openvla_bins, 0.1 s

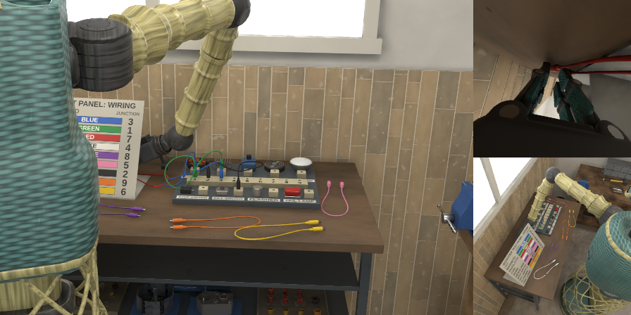R -375 14 2080, -85 34 40, -30 33 -90, 18. Base. Camera 775, 2 -94 -35

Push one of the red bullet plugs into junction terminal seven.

128 128 128 128 131 129 41 128 128 128
